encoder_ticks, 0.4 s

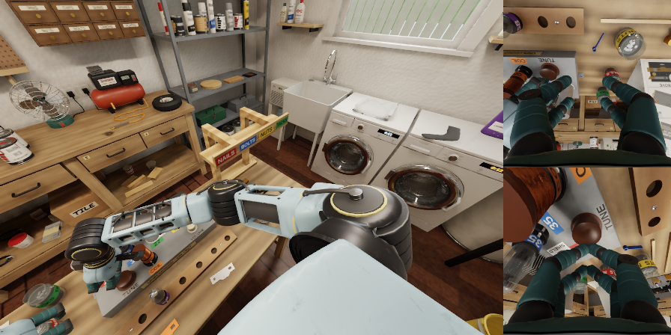R joints 59 -3 -76 65 56 -71 -85, 496 136 106, 15 30 -94, -86 50 2, 0, tips 18 -3 130, 19 8 130, -19 6 130, -19 -5 130. L joints 41 67 -53 133 54 -85 -31, 422 236 184, 33 0 -94, -1 100 0, 42, tips 18 29 131, 19 -29 131, -19 -28 131, -19 29 131. Torso joints 855. Base. Camera 110 -57 679, 49 -52 -70, -73 -69 0
2724,2015,1184,2790,2682,1245,1078,0,18,-3,130,19,8,130,-19,6,130,-19,-5,130,2511,2812,1447,3559,2666,1085,1698,42,18,29,131,19,-29,131,-19,-28,131,-19,29,131,855,0,0,2048

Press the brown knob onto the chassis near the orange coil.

2740,2021,1195,2815,2690,1220,1089,14,18,-20,133,19,21,133,-19,21,132,-19,-20,132,2511,2813,1446,3559,2665,1085,1699,42,19,28,131,19,-29,131,-19,-29,131,-19,29,131,855,0,0,2048
